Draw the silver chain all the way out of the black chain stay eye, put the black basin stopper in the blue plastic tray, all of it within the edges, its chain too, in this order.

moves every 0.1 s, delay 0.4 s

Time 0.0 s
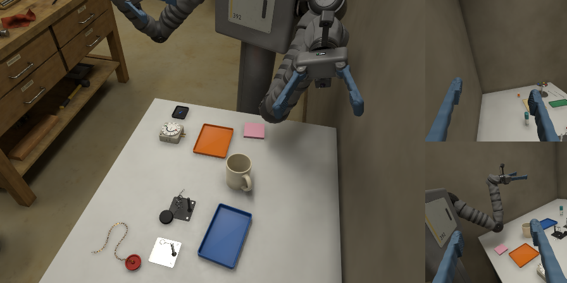C546 R455604507578507437437510423124e435664591 L544587355470507405410532531124e549660445

hold
L498503501
L494507502501500500500
L485516504503501499500
L475526506506502498500
L464538508510503496500
L456548510513504495494
L450555512516505494500e485508527
L447558513519506494491e495508518
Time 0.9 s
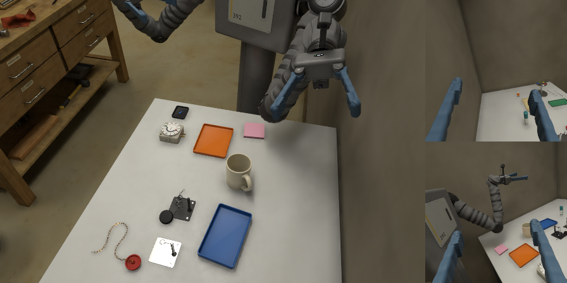C546 R455604507578507437437510423124e435664591 L543588356470507405410532531124e548661447

L445559514521506493500e501506508
L446560515522507492489
L447560515523507492500
L447560515524508492489
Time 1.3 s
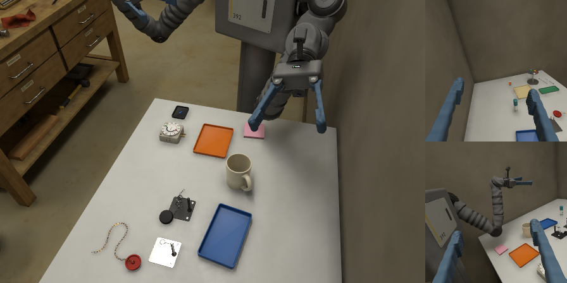C546 R455604507578507437437510423124e435664591 L531601358467520408413532538118e545664454

L447559515525508492500
L448558515525508491489
L448558515525508491500
L448559515524507491490e496489486
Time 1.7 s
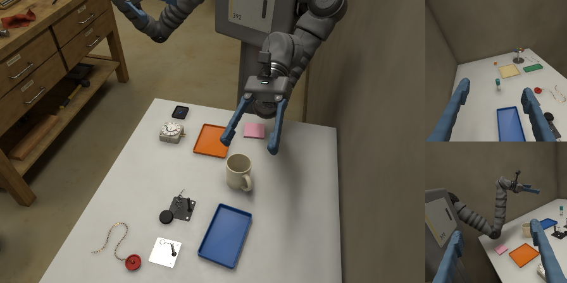C546 R455604507578507437437510423124e435664591 L516617362464539415417529548099e545665457

L449561513524507492500e496488486
L451562512523507492494e493487488
L453564509522507493500e486485494
L454565507520506493500e482483497
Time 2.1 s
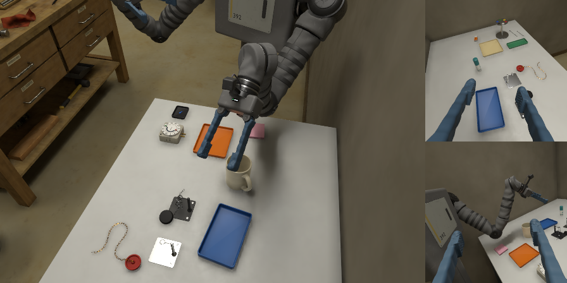C546 R455604507578507437437510423124e435664591 L498637367463565434425521563077e541662456

L459563503517505495500
L464559500514504496500
L473548497510504497500
L481537496
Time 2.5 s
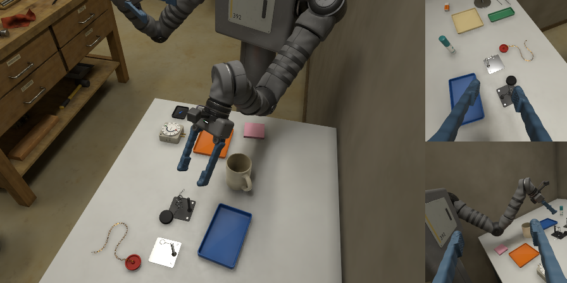C546 R455604507578507437437510423124e435664591 L482656370465582455431511572062e538658453

L489523497503502500500
hold
hold
L499501499500500500500
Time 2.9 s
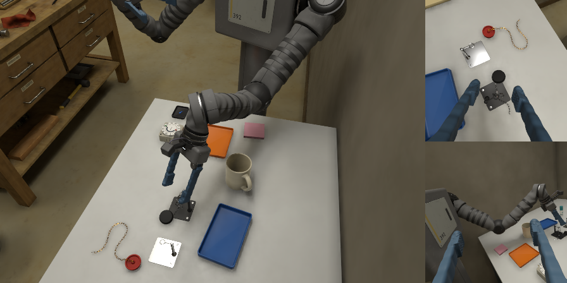C546 R455604507578507437437510423124e435664591 L472673371468590470435503576062e533653452

hold
hold
L500501500
L499504499
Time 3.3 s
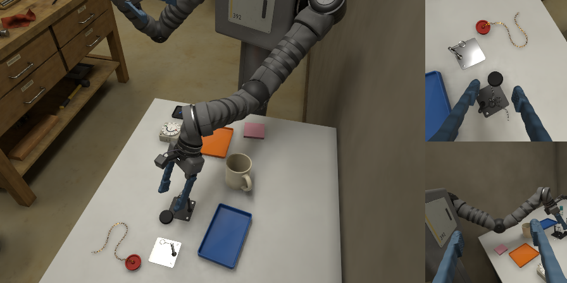C546 R455604507578507437437510423124e435664591 L468680370469591474437500577062e532651452

L497510497
L494519494
L490528491
L488534490
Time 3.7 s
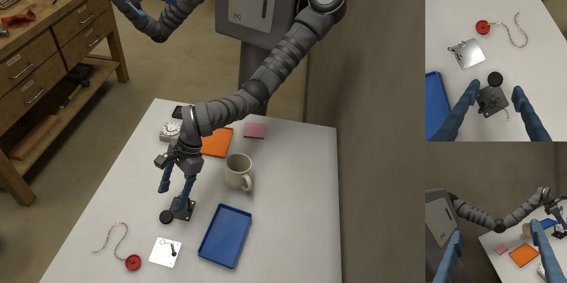C546 R455604507578507437437510423124e435664591 L468680370469591474437500577062e532651452

L487536490
L489531492
L491523494
L495514496
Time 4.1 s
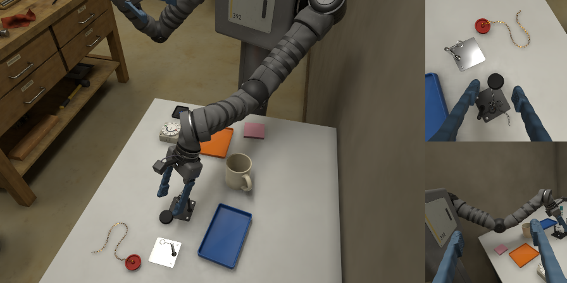C546 R455604507578507437437510423124e435664591 L467685369469591474437500577062e531651452

L497507498
hold
L500501500500500500463
hold
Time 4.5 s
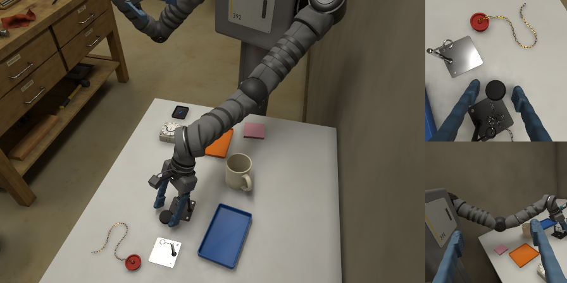C546 R455604507578507437437510423124e435664591 L463695366469592475437500577062e530648451

hold
hold
hold
hold
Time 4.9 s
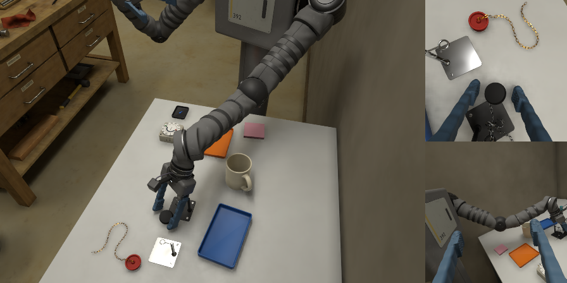C546 R455604507578507437437510423124e435664591 L462696365469591474437500577062e530648450

hold
hold
L500495500
L500489500
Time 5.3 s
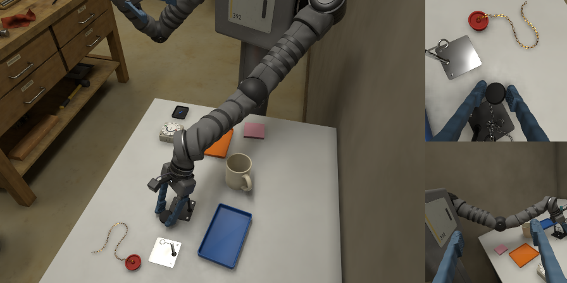C546 R455604507578507437437510423124e435664591 L463697365469592474437500577038e530648450

L500476500
L501464501
L504452504
L508443507e502496494
L514440511500499500500e505500494
L519439515500498501500e508503493
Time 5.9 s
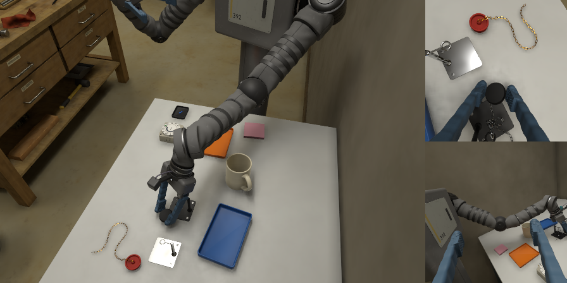C546 R455604507578507437437510423124e435664591 L463694365469591474437500577037e530648450

L521440517500496501500e510504493
L522440518500496501500
L520439516499495501500
L516437513499495501500
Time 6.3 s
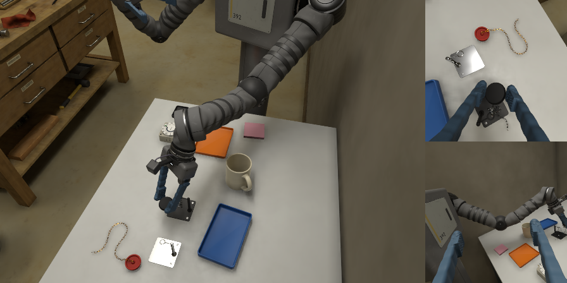C546 R455604507578507437437510423124e435664591 L465678367469591473436501577037e530647449

L510435509499494502500
L506434505499494502500
L503433502499493502500
L501433500498493502500
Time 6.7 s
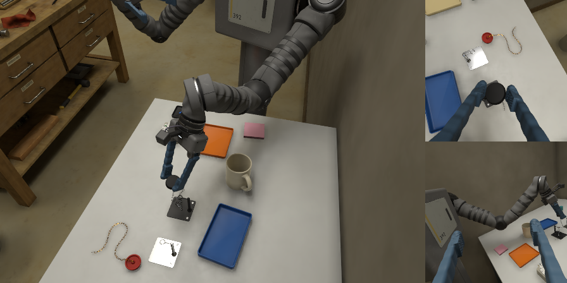C546 R455604507578507437437510423124e435664591 L471660372469590471433501574037e533648447

L500432499498494502500e509456463
L500432499498494502500e520449456
L500432499499494502500e528442452
L501434499499495502500e528438456
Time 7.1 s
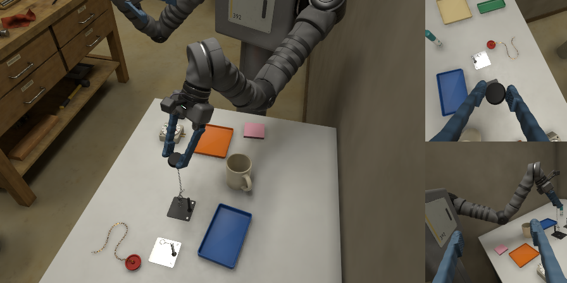C546 R455604507578507437437510423124e435664591 L474643374469589468429501570037e534641439

L501439499500496502500e522440467
L502446500500497502500e515447477
L501458500500498502500e509459486
L501470500
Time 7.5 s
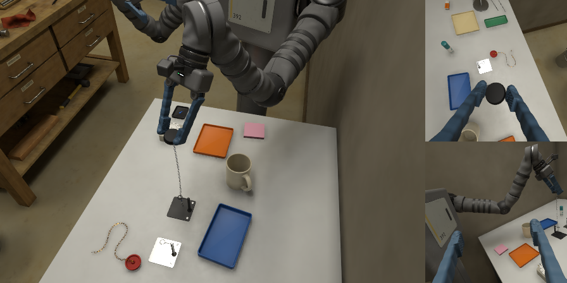C546 R455604507578507437437510423124e435664591 L474619374470588463424501565037e538627427

L500483500500499501500
hold
L500496500
hold
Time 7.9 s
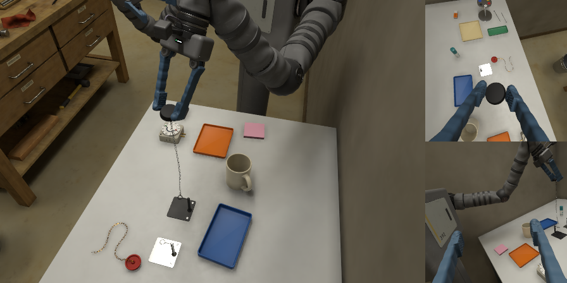C546 R455604507578507437437510423124e435664591 L474604374470587461421501562037e544609418

hold
hold
hold
hold
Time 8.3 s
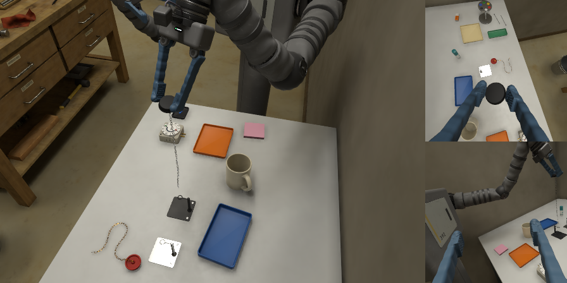C546 R455604507578507437437510423124e435664591 L474598374470587461421500561037e544605417

hold
hold
hold
hold
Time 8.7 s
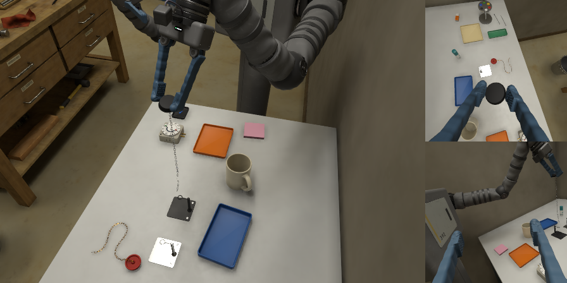C546 R455604507578507437437510423124e435664591 L474598374470587461421500561037e544605417

hold
hold
hold
hold
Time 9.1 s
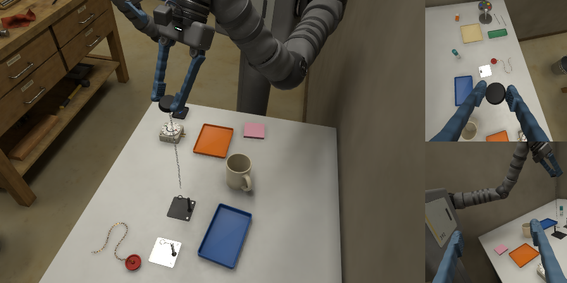C546 R455604507578507437437510423124e435664591 L474598374470587461421500561037e544605417

hold
hold
hold
hold
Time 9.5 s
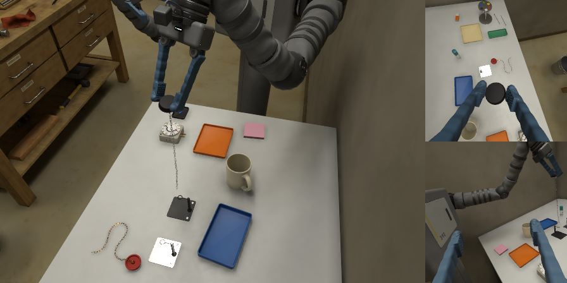C546 R455604507578507437437510423124e435664591 L474598374470587461421500561037e544605417

hold
hold
hold
hold
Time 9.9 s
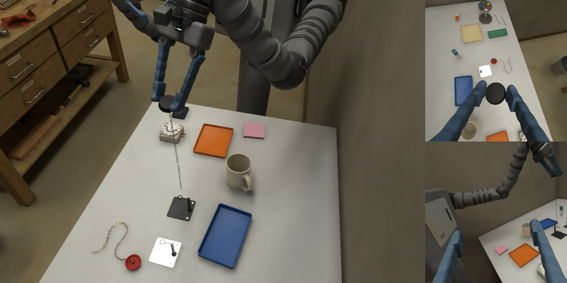C546 R455604507578507437437510423124e435664591 L474598374470587461421500561037e544605417

hold
hold
hold
hold
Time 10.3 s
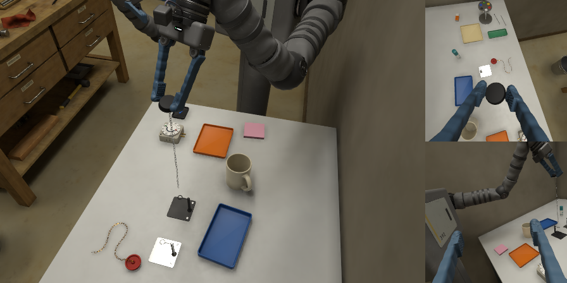C546 R455604507578507437437510423124e435664591 L474598374470587461421500561037e544605417

L504500496500499500500
L508500492500498500500
L514500486501496499500
L520500481501495499500
L526500475502494499500
L532501469501494499500
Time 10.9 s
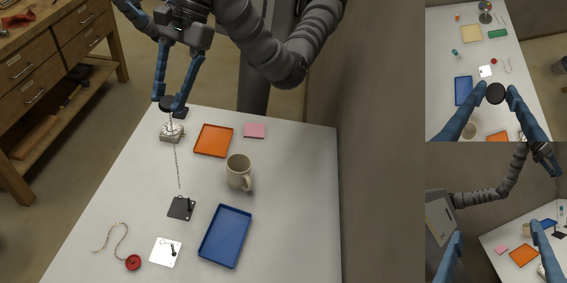C546 R455604507578507437437510423124e435664591 L474598374470587461421500561037e545605417

L538503462502493499500
L542507458501493499500
L543514457502493498500
L541522460501493498500
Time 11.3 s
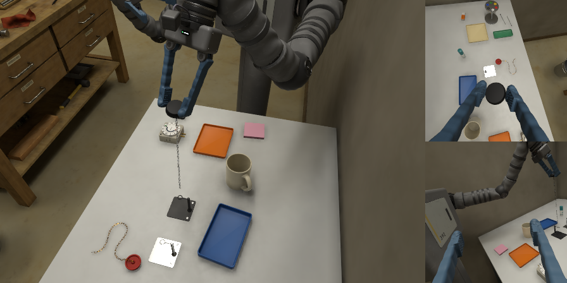C546 R455604507578507437437510423124e435664591 L479598369472587460418500557037e547604416

L536532465501493498500
L530541471501494499500e513529499
L524549477501494499500
L518556483501495499500
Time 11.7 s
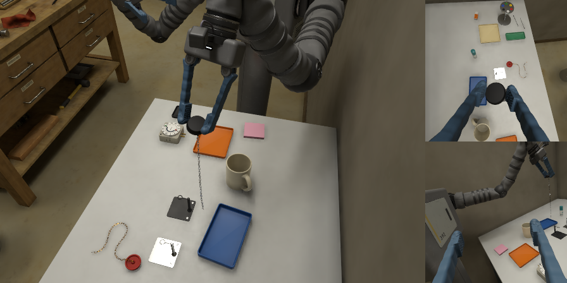C546 R455604507578507437437510423124e435664591 L489599359475588460415499552037e553604413

L511562490
L505567495
L502569498
L501571500
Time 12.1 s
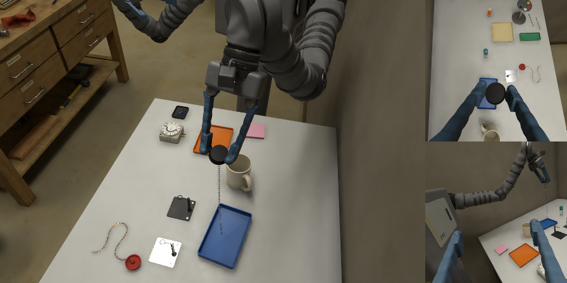C546 R455604507578507437437510423124e435664591 L501610347480590460411500545037e557612412

L500571500e498549525
L501571501
L501570502
L502570505
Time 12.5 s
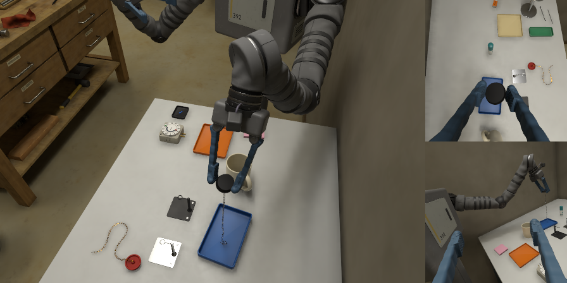C546 R455604507578507437437510423124e435664591 L504627345481590461410500543037e557627417

L505570513
L508570520
L511567526e513548538
L512563528
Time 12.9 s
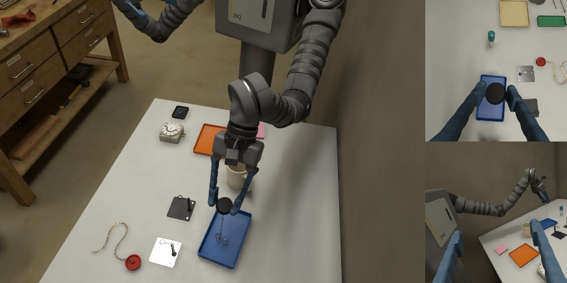C546 R455604507578507437437510423124e435664591 L504651344481590461410500543037e556642425

L511557525
L509550520
L505541514
L504533509
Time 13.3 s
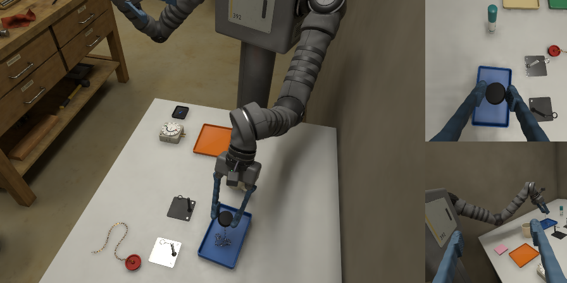C546 R455604507578507437437510423124e435664591 L506672349481590460410500543037e558656436

L502523505
L501515503
L500508501
hold
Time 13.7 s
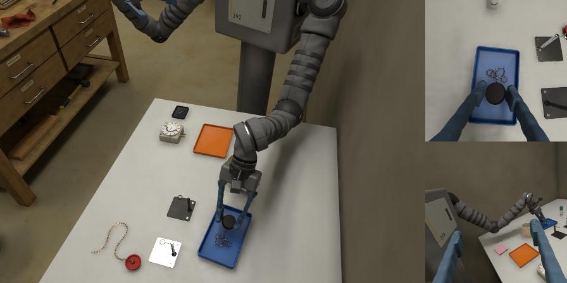C546 R455604507578507437437510423124e435664591 L509689356481590460410500543037e561666446

hold
hold
L500500500
hold
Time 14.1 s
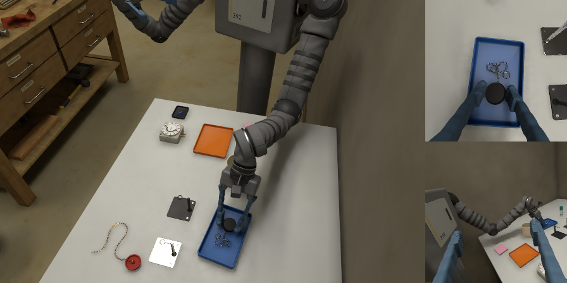C546 R455604507578507437437510423124e435664591 L509694357481590460410500543037e561669449

L500500500500500500515
hold
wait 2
L500499500
L500494500
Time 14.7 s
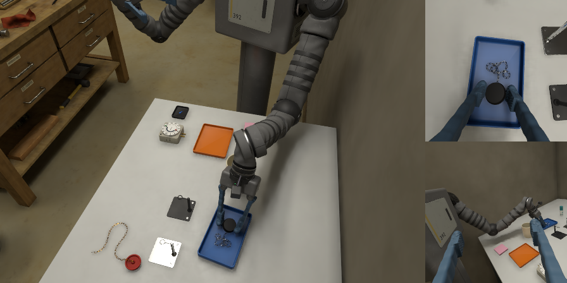C546 R455604507578507437437510423124e435664591 L509695357481590460410500543037e561669449

L501486501
L502472504
L504458508e511492482
L507445515e518490477
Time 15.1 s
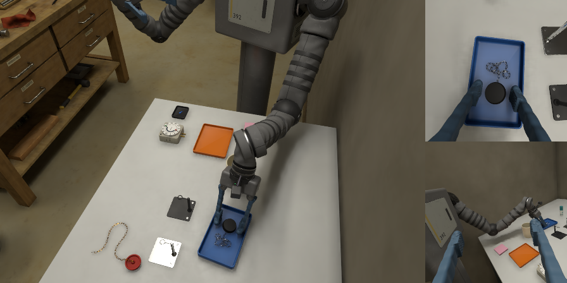C546 R455604507578507437437510423124e435664591 L509695357481590460410500543052e561669449

L510438522e526487471
L513438527
L513444529
L511457525
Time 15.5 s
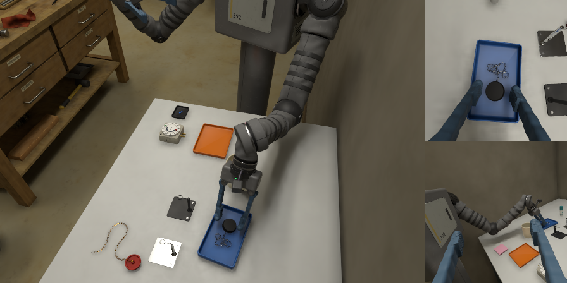C546 R455604507578507437437510423124e435664591 L510688358481590460410500543052e562668447

L508470519
L505483512
L503492506
hold
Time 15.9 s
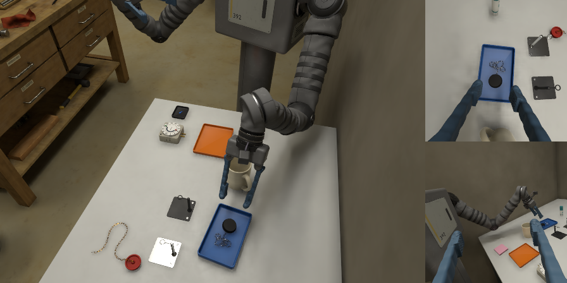C546 R455604507578507437437510423124e435664591 L513672364481589459409501543052e570664439

hold
hold
hold
hold
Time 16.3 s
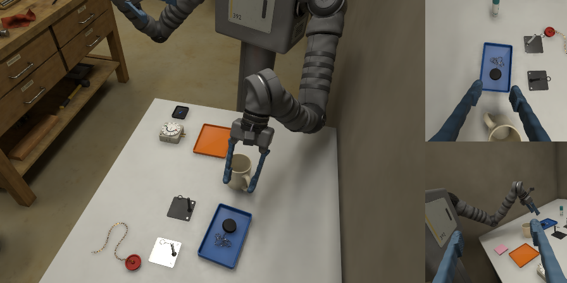C546 R455604507578507437437510423124e435664591 L515662370481590460410500543052e576661434

hold
hold
hold
hold
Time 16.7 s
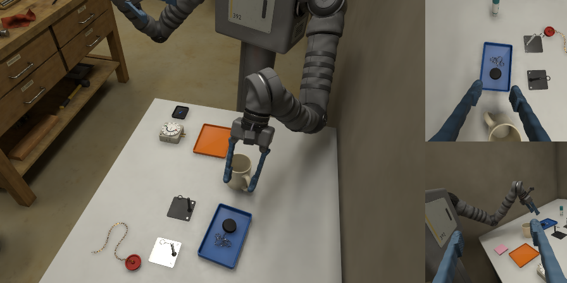C546 R455604507578507437437510423124e435664591 L515662370481590460410500543052e576660433

hold
hold
hold
hold
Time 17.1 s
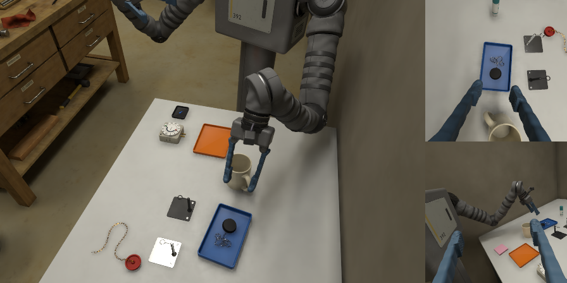C546 R455604507578507437437510423124e435664591 L515662370481590460410500543052e576660433

done
